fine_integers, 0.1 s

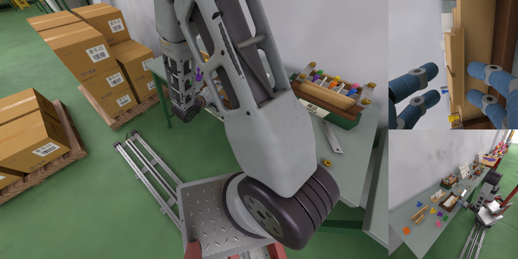R 770 -60 89, 55 -81 -22, -11 19 -98, 32, tips 18 -24 147, 18 24 146, -18 24 147, -18 -24 147. Base. Camera 292 175 519, 54 -12 -83, -21 -98 0
77013,-5966,8889,-6291,21038,-16823,3227,1844,-2401,14663,1842,2426,14637,-1842,2407,14662,-1842,-2436,14669,0,0,0

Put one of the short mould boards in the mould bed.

77022,-6083,8332,-5797,19556,-18251,3194,1844,-2360,14631,1842,2420,14684,-1842,2383,14618,-1842,-2465,14660,10,7,0
